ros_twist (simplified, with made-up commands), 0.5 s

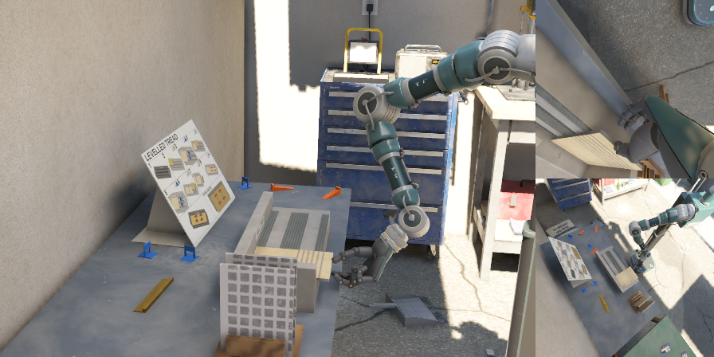R 250 -469 54, 59 -80 -8, -4 7 -100, 25, tips 13 24 125, 24 64 126, 6 64 125, -10 40 66, -22 39 59. Base. Camera 1713 35 809, -85 -41 -32, -44 90 1

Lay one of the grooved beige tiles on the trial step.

twist: {linear: {x: -0.005, y: 0.019, z: 0.011}, angular: {x: 0.04, y: 0.01, z: -0.01}}
gripper: {position: 0.029}
thumb: {thumb_x: 0.003, thumb_y: -0.004, thumb_z: 0.000}
index: {index_x: 0.000, index_y: 0.014, index_z: 0.000}
middle: {middle_x: 0.001, middle_y: 0.015, middle_z: 0.000}
ring: {ring_x: 0.000, ring_y: 0.000, ring_z: 0.000}
little: {little_x: 0.000, little_y: 0.000, little_z: 0.000}
cmd_vel: {linear: {x: 0.000, y: 0.000}, angular: {z: 0.000}}
